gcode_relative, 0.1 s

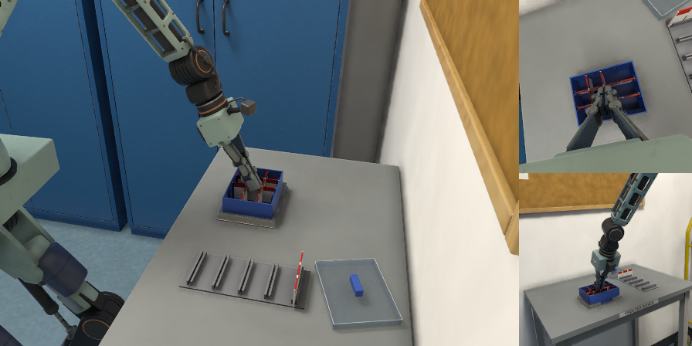R 542 187 59, 46 -2 -89, -5 -100 0, 1. Base. Camera 677 -672 608, -12 85 -52, 99 15 2

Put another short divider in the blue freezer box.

G91 G1 X0.8 Y-0.2 Z-0.2 A0.0 B0.0 C0.0 S17.7
